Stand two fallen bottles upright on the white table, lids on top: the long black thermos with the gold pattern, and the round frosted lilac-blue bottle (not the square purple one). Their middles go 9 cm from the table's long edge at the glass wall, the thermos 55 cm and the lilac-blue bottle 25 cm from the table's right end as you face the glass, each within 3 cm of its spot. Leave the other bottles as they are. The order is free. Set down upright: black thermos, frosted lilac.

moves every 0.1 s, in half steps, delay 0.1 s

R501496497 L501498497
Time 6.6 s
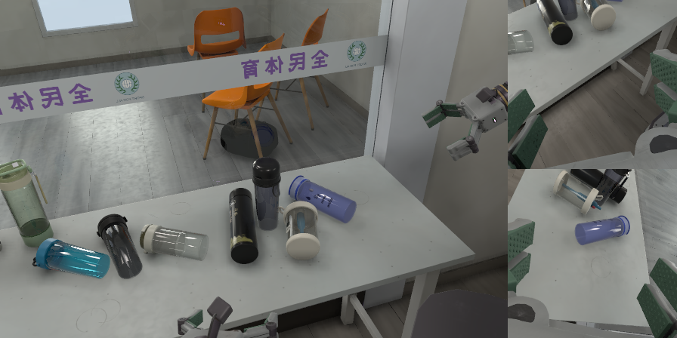C532 R606622474418557499484480597112e684651401 L489641357524554581597485481112e505650224

R489502500
R474512503497500499500
R454522509492504495500
R437532515481508488500
R423538516472512483500
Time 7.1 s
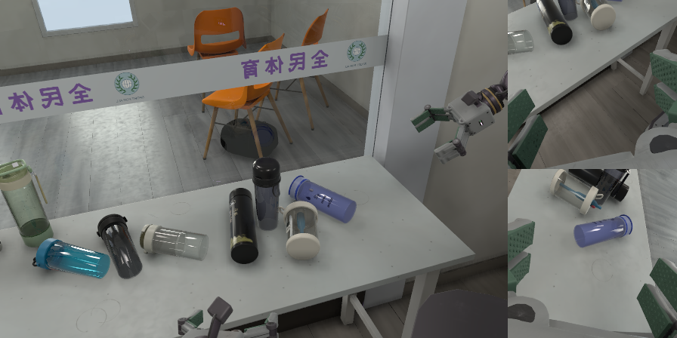C532 R599626475420560497485485598112e683650404 L489641357524554581597485481112e505650224

R413542518465518475500
R412544516463522469500
R416544514464522466500e462460589
R421538512470522466489e440476586
R430532511474522465500e449462581
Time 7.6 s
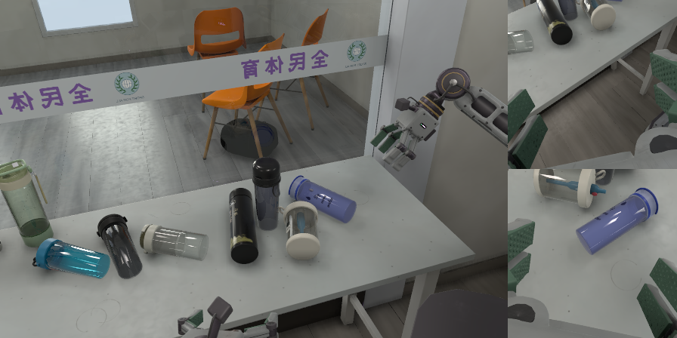C532 R573640481439578485505522597110e676637428 L489641357524554581597485481112e505650224

R439530508476522464500
R451524505481522466500
R461520504486520469500
R465520502489520470500
R471516502492518473500
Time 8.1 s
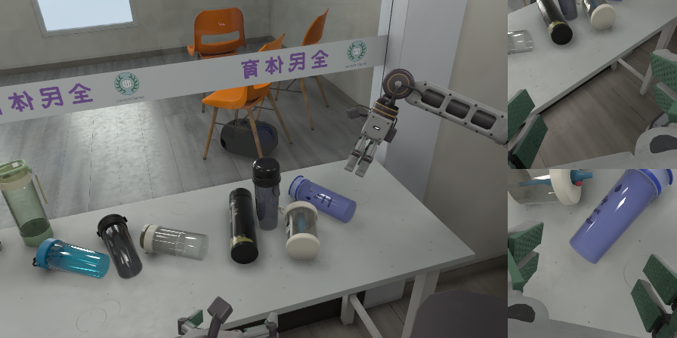C532 R560647483460590480530533589101e668622443 L489641357524554581597485481112e505650224

R479512501494514477500
R483510500494514479500
R485510499497514480500
R485510499497514480500
R487512499495514476500e444394523
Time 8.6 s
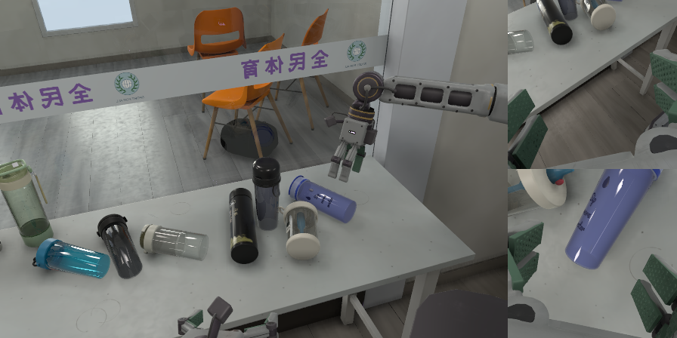C532 R554652484480596478551529581101e657594455 L489641357524554581597485481112e505650224

R487514499496516472500e429400520
R483516495498516473500e423422516
R483522495501512478500e427438510
R488522496501508485500
R497512497
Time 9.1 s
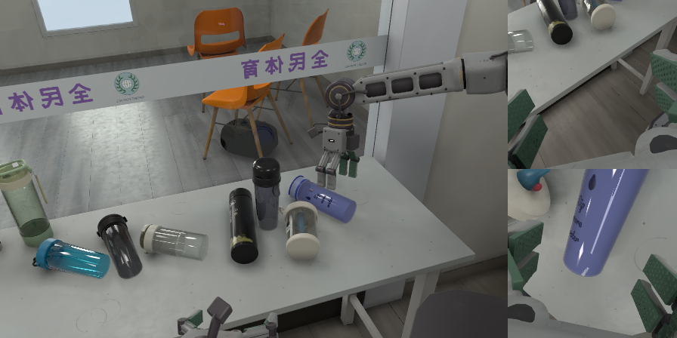C532 R549658484499597478566518573101e640575458 L489641357524554581597485481112e505650224

hold
R503496497
L501496497
hold
hold
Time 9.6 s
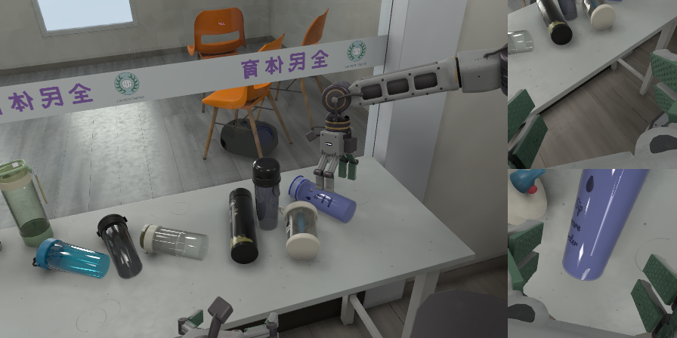C532 R549659484499597478566517573101e639575458 L489641357524554581597485481112e505650224

R501494497
R503492497
R503492497
hold
hold
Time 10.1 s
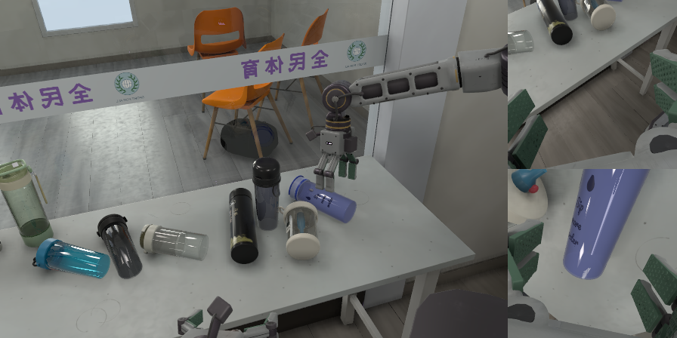C532 R549658483499597478566517573101e640575458 L489641357524554581597485481112e505650224

R495510498500500494500
R488524496502500489500
R483540494502500482500
R483552495502500478500
R489554493503498484500
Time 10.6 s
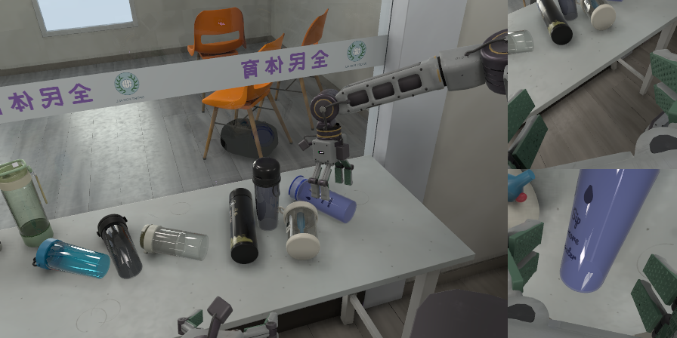C532 R546667483512597479568508573101e624570459 L489641357524554581597485481112e505650224

R495548491
R502536493
R504524494
R502510495
hold
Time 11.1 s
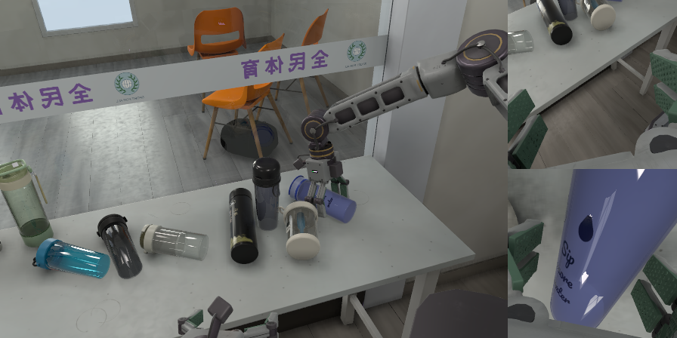C532 R546677482515597479567506574101e619572459 L489641357524554581597485481112e505650223

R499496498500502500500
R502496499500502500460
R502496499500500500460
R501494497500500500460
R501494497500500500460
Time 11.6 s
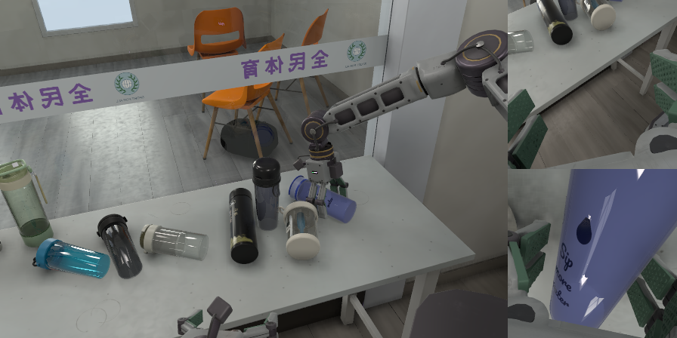C532 R546677482514597479568506573073e618572459 L489641357524554581597485481112e505650224

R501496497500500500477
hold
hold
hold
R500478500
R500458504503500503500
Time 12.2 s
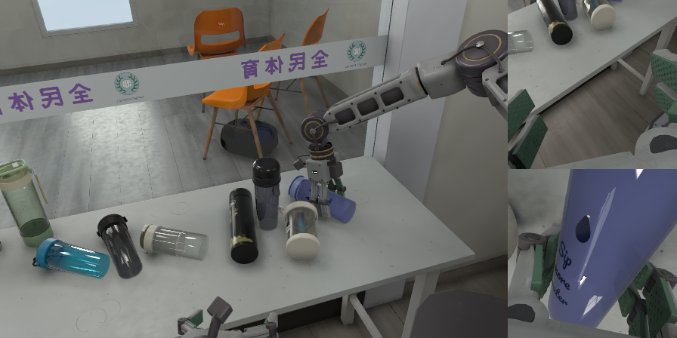C532 R546676482515597479568506573064e619572459 L489641357524554581597485481112e505650224

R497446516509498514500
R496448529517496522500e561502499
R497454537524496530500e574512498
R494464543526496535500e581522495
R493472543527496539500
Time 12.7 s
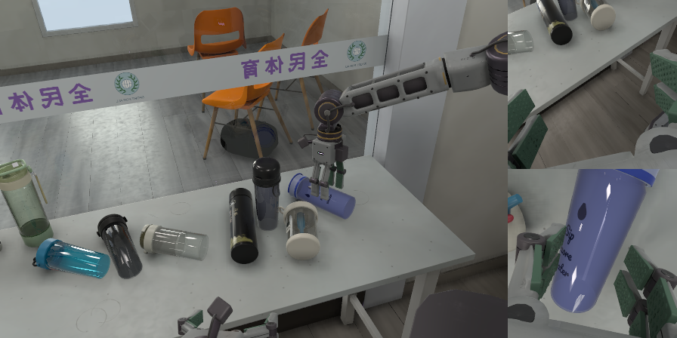C532 R544665490496600493564508576065e632572459 L489641357524554581597485481112e505650223

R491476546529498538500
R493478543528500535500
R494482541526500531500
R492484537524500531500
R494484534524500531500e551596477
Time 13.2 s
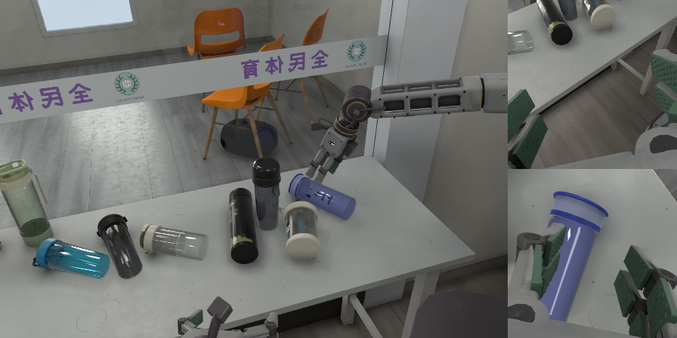C532 R542660502464592517560509579063e654588456 L489641357524554581597485481112e505650224

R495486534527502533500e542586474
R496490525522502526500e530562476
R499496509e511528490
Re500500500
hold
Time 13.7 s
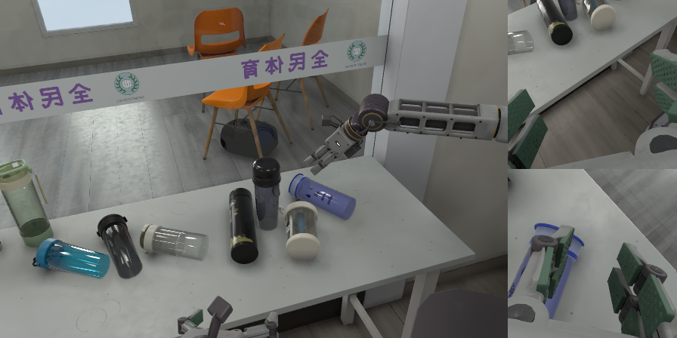C532 R541658509447579532559508580050e664609450 L489641357524554581597485481112e505650224

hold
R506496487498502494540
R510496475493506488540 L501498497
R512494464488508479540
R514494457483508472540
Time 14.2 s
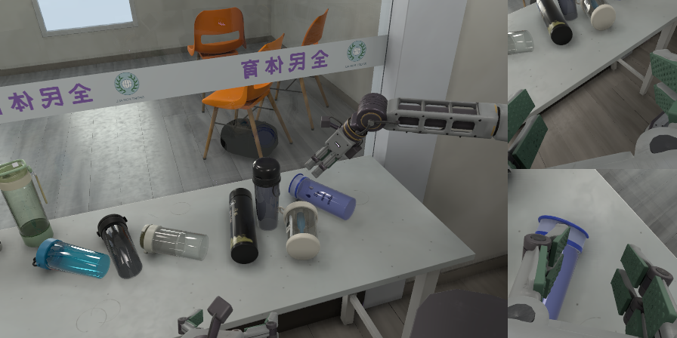C532 R542658504455584529563506578075e662605451 L489641358524554581597485481112e505650224

R514494452477508468526
R514494450474506465500
R511496455472502464500e425384523
R509498460470500466500e419400517
R506500466473498467500e419422511
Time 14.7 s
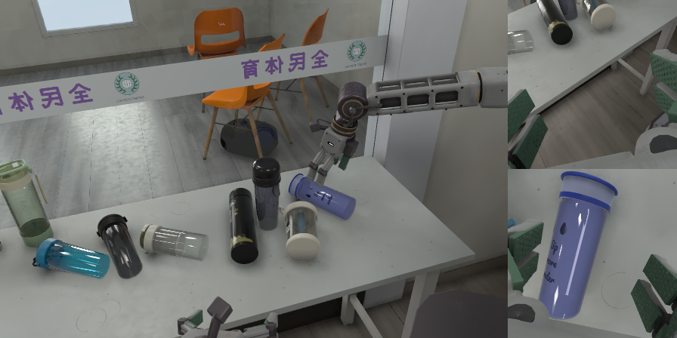C532 R545658493485599508567504574101e648581457 L489641357524554581597485481112e505650224

R505496473476496470500e422440508
R505500479481496477500e436462505
R503502486486498486500
R504502492493500492500
hold
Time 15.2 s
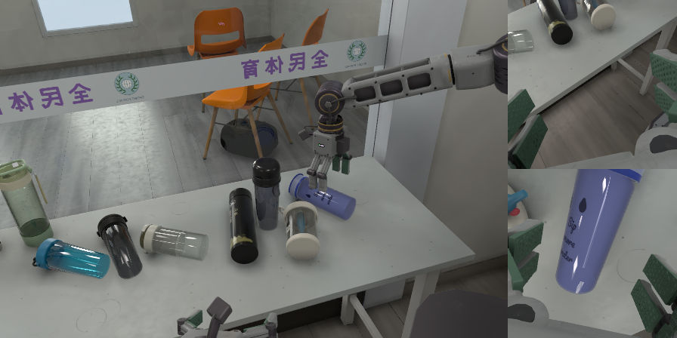C532 R546659488503600493566503575101e635572458 L489641357524554581597485481112e505650224

hold
hold
R500510494496500495500
R498524490492498490500
R498540488488498485500
R500550487485498482500
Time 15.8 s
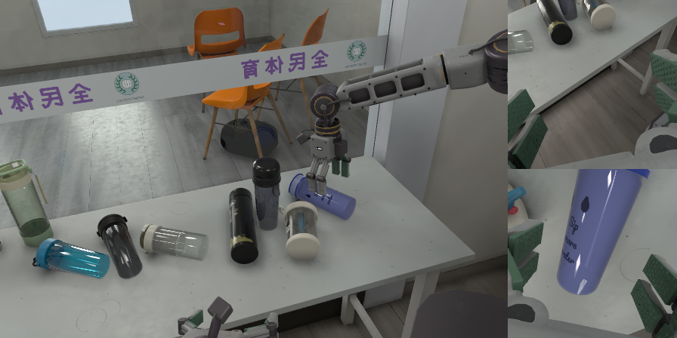C532 R546662488507599490566503575101e630571459 L489641357524554581597485481112e505650224

R502552489489500487500e434506501
R503548490496500495500e452500498
R504534492
R504522494
R505512496
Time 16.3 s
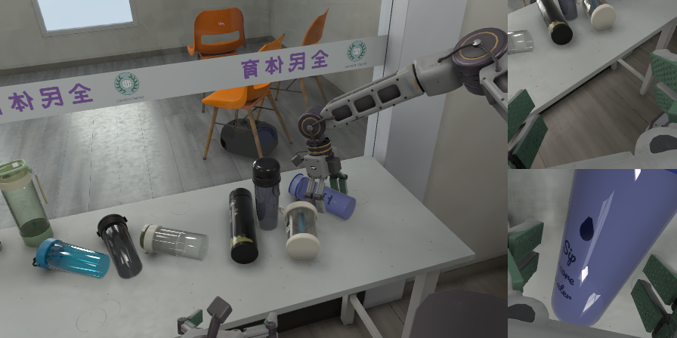C532 R546677485517597482566503575101e616572459 L489641357524554581597485481112e506650223

hold
hold
R501494497500500500460
R501496497500500500460
R499496498500500500460
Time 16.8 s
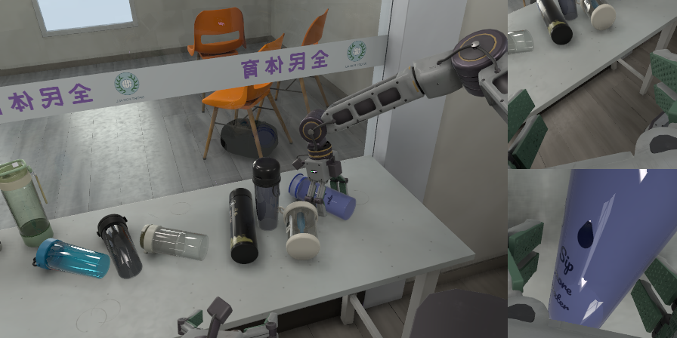C532 R546678485517597482566503575096e616572459 L489641357524554581597485481112e506650223

R501496497500500500460
hold
hold
hold
hold
R500476500
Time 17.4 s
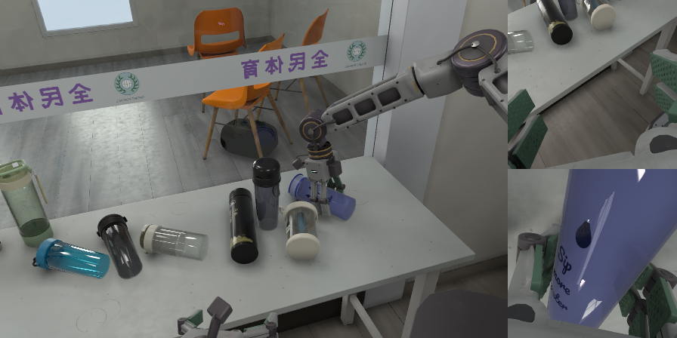C532 R546678485517597482566503575064e616572459 L489641357524554581597485481112e506650224

R500458504503500501500
R498448511510498511500
R497448516517496523500
R495452521523496532500
R495460525526496535500
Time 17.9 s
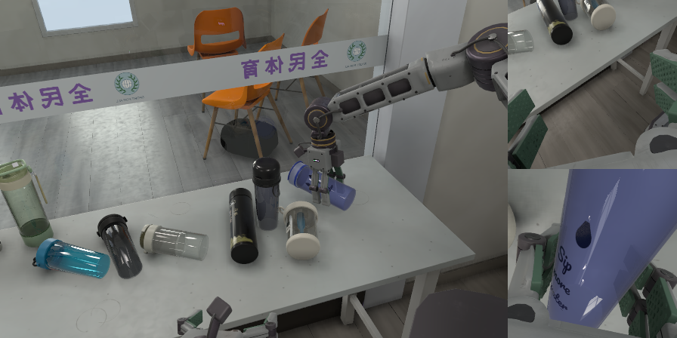C532 R545669488508599489564503577064e625569458 L489641357524554581597485481112e506650223

R493468528528496536500
R491472529528496536500e585556494
R492478524522498530500
R495484521517498523500
R496486518517498522500
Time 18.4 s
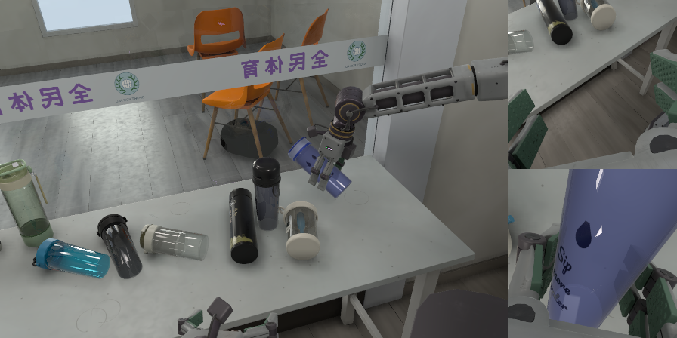C532 R543661496476596512560505580064e649580457 L489641357524554581597485481112e505650224

R495488517516500520500
R495488517516500520500e532594484
R497486520517500522500e530592478
R497488520517500523500
R496492525521500527500
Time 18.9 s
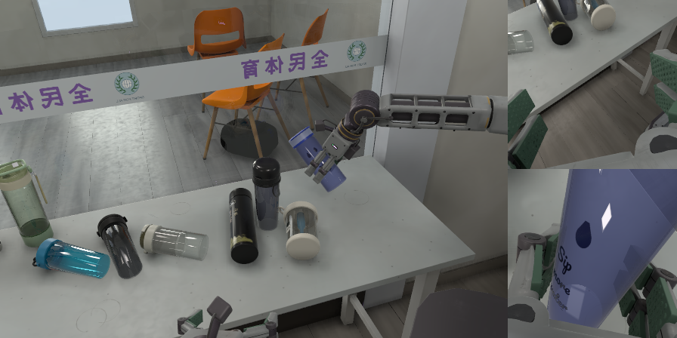C532 R541658502456586527559505581064e662610451 L489641357524554581597485481112e506650223

R492486531525502533500
R494490534528504536500
R496492536531504538500
R495494532531504538500
R497500527530506536500
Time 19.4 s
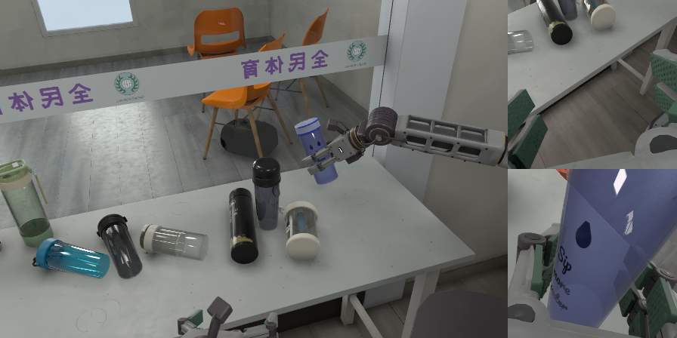C532 R540657512434559547559503580064e668631439 L489641357524554581597485481112e505650224

R498504522530506534500
R497504516528506530500
R499508509521504522500
R500514504514504514500
R499510503
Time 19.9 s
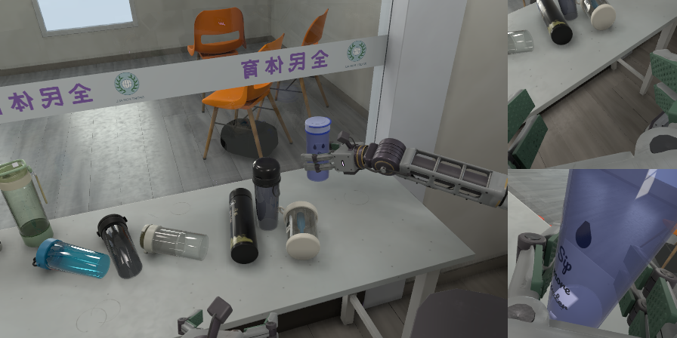C532 R539660517425528560563500578064e666650426 L489641357524554581597485481112e505650224

R499502498
R501496497500500500500
hold
R501496497
R501504497e492512495
R499516498e488520490
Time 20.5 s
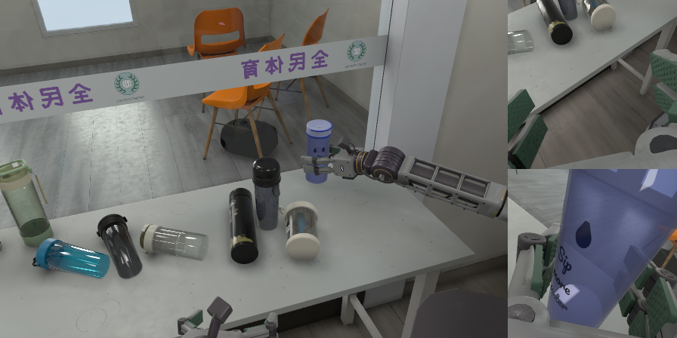C532 R539661517425526561563500577064e665651425 L489641357524554581597485481112e505650224

R499520498501500502500e487520488
R500518496e489518487
R500512496e490516489
R501510497e488514492
R502504499e492510495
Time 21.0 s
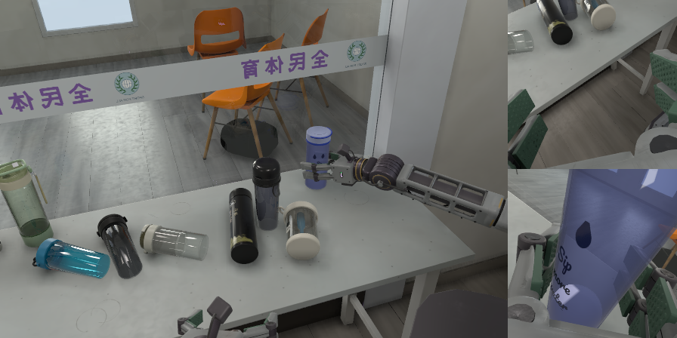C532 R539667517425525561563500577064e663656421 L489641358524554581597485481112e505650224

hold
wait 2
R501500497
R501504497
hold
hold
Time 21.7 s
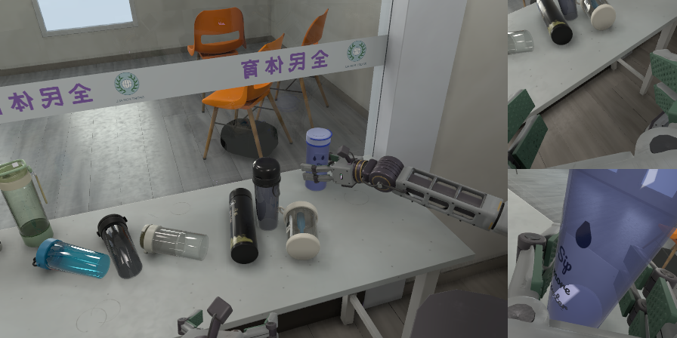C532 R539668517425525561563500577064e662657420 L489641357524554581597485481112e505650224

hold
R501504497500500500540
hold
hold
hold
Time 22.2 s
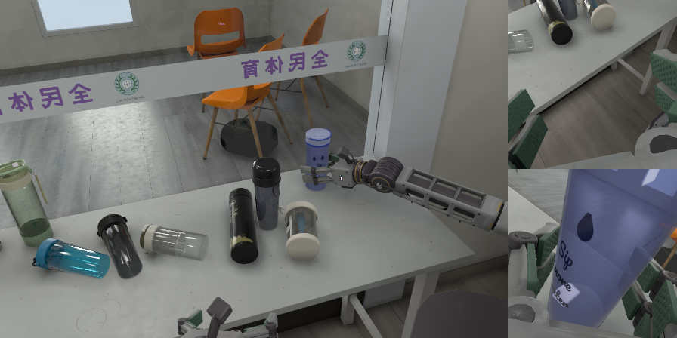C532 R539669517425526561563500577091e662657420 L489641358524554581597485481112e505650224

hold
hold
hold
hold
R516492486
R534486470
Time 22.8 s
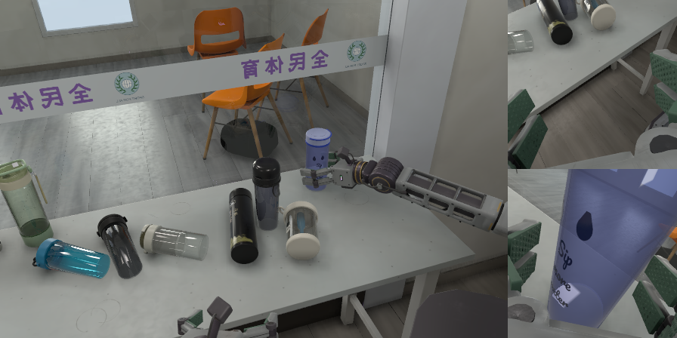C532 R540668516425525561563500577104e663657419 L489641358524554581597485481112e505650224

R554480455
R564474442e563484451
R559470435
R541468433498500501500
R508466431489498500500
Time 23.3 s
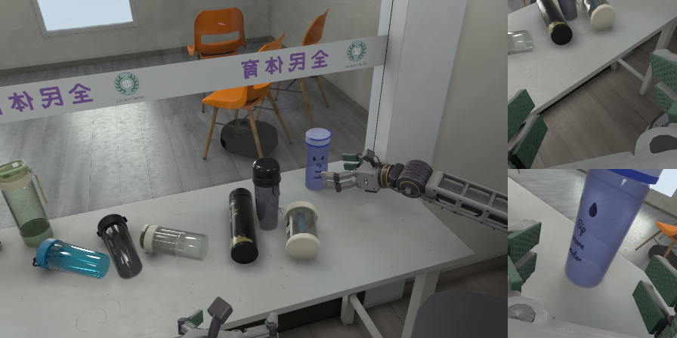C532 R555662501425526561563500577104e678655405 L489641357524554581597485481112e505650224

R480464429478498498500e501504491
R460464425463498497500e484504521
R449466425451496495500e471500549
R442470425448496492500e457494569
R438472425447498490500e447490582
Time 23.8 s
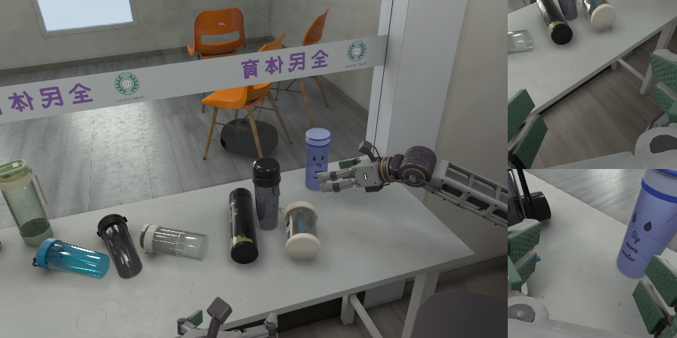C532 R544654482426548546562525574104e673655411 L489641357524554581597485481112e505650224

R439476429451498488500
R441482434455498487500
R442484441461500487500
R443484444465500485500e433466578
R446486447467500487500e445444582
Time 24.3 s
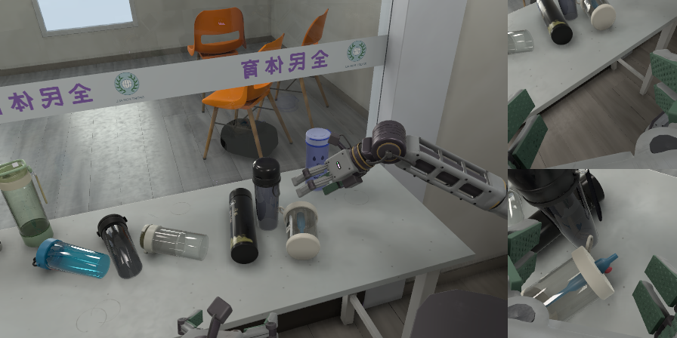C532 R527650464433571522567545559104e656650432 L489641357524554581597485481112e505650224

R454492457472502487500e453438575
R461496465476504488500e450456555
R462494467479504489500e444470540
R462494467479502489500e438484527
R461496470481504488500
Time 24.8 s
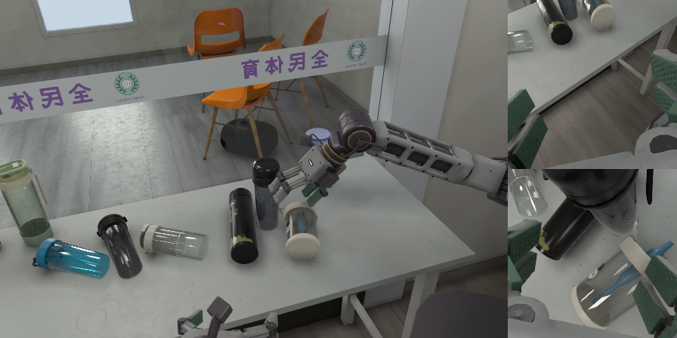C532 R515649455443582506574549546104e642639446 L489641357524554581597485481112e505650224

R458498468480504486500
R458498468482504485500
R458500468483506483500
R454504468482510479500
R449506466480514475500
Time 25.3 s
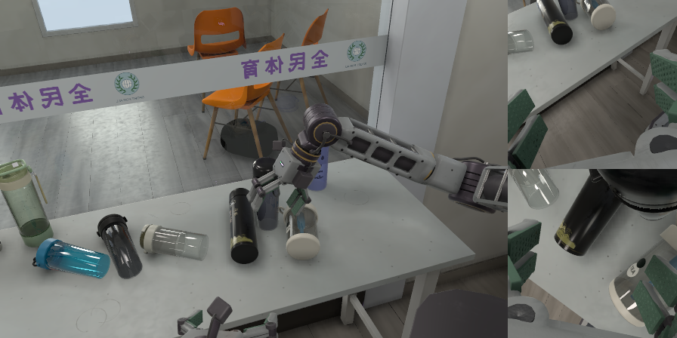C532 R503650446457590494584543532104e619641447 L489641357524554581597485481112e505650224

R447508466483516470500
R449514472485518465500
R456520480490520467500e406476488
R471524490495516476500e444470499
R485522499500510487500e472476504
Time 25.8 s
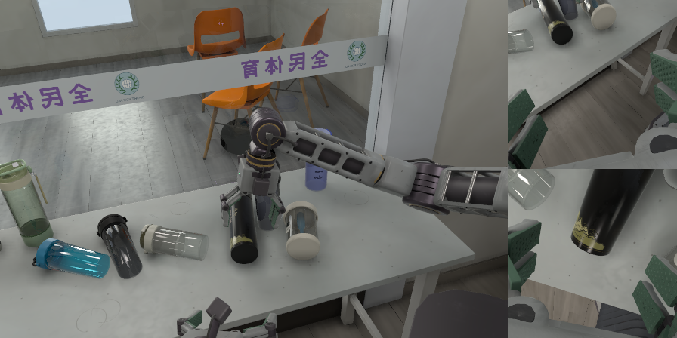C532 R491655440481597487597521515104e596639444 L489641357524554581597485481112e505650224

R495510504e491488503
R501502502500500500500
hold
hold
hold
hold
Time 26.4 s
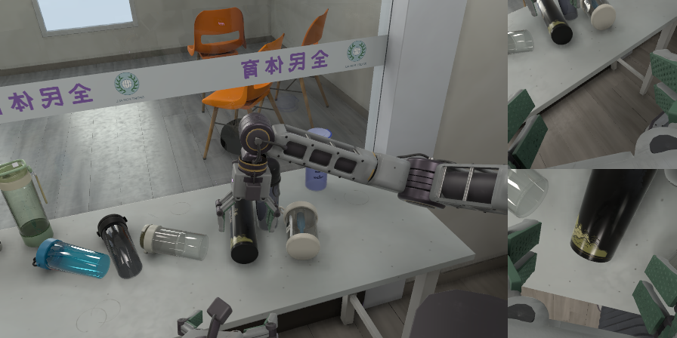C532 R489657440485598487598517512104e593635445 L489641357524554581597485481112e505650223

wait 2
R499510513500502496500
R493526528502504489500
R489544540504506482500
R490558542506506476500
R493562533506504481500
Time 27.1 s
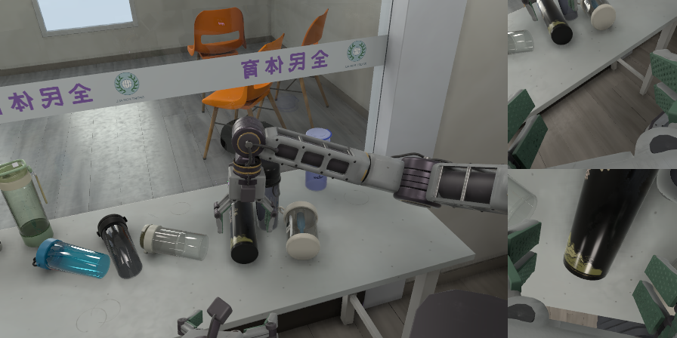C532 R488663446493599489599509510104e589634444 L489641357524554581597485481112e505650224

R495558521505504490500
R500544511503502497500
R501530502
R502514499
R502504499
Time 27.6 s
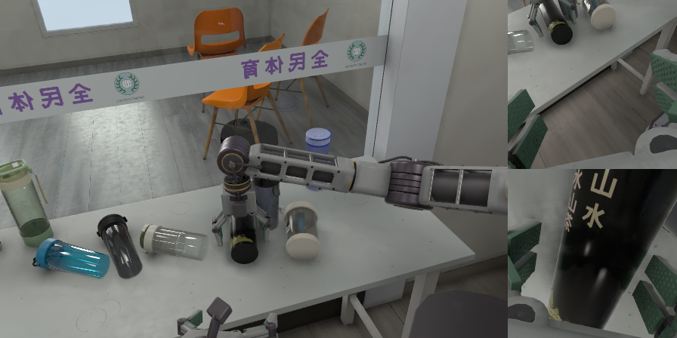C532 R486678451502600492600498507104e584634441 L489641357524554581597485481112e505650223

hold
R501496497500500500460
R501496497500500500460
R502496499500500500460
R502496499500500500460
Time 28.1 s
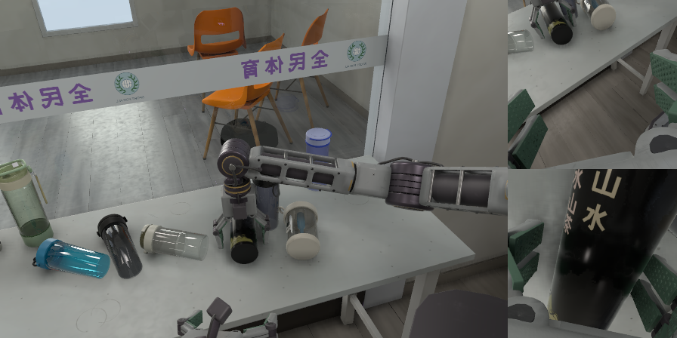C532 R486678451502600492600498507086e584634441 L489641357524554581597485481112e505650223

R502496499500500500474
hold
hold
hold
R499478498
R497456499
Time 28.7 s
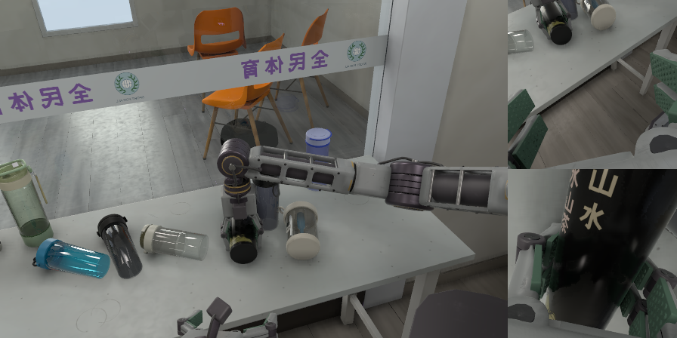C532 R486678451503600492600498507064e584634441 L489641357524554581597485481112e505650223

R487430499505500502500
R477414500510500503500
R458414503522500507500
R446426509535500508500
R440442516544500509500
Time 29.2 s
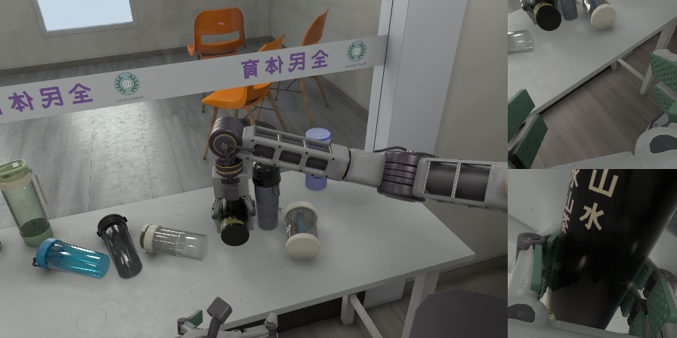C532 R480662452500600499600500507064e579627442 L489641357524554581597485481112e505650223

R443456525546500509500
R450472533546498509500e469464490
R456480542548498508500e477460496
R468488550548500508500e483464500
R476494556548500508500e490470502
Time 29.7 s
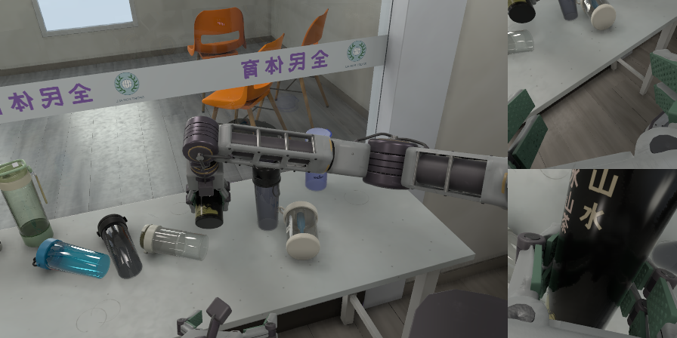C532 R464651461493590544600504509064e569615440 L489641357524554581597485481112e505650223

R486498561547498506500e496468506
R495500562547498506500e501470508
R505504564547498506500e503474509
R511506564546498504500e503472507
R514508561546498504500e494474502
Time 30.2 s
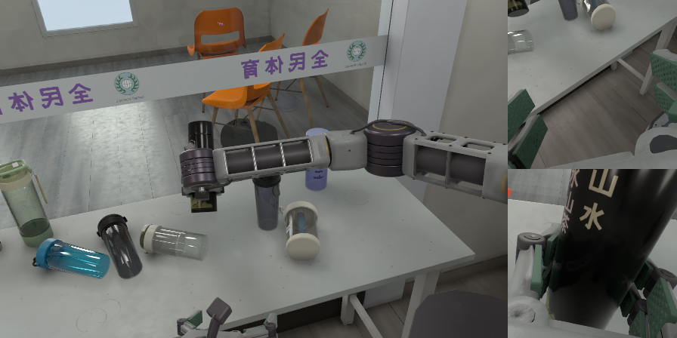C532 R462652478488562578599505511064e569607443 L489641357524554581597485481112e505650223

R519510557548498503500e493478498
R522512554546498502500e485490493
R522512547544498503500e478496487
R518512538539498502500e479502482
R517514528534498500500e480512480
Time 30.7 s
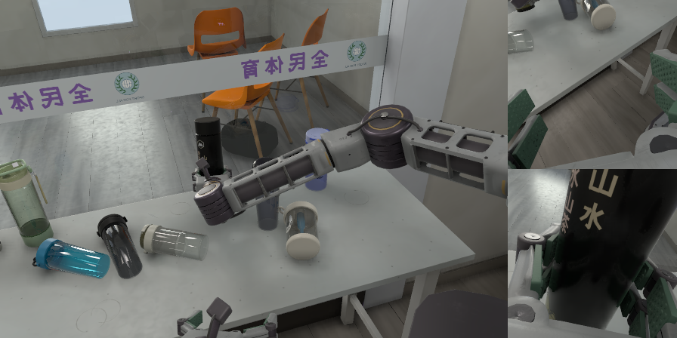C532 R466656493485523596599502515064e567603441 L489641357524554581597485481112e505650223

R513516519523500500500e482516479
R510518509511500502500e483516483
R506510504
hold
R504494499500500500500
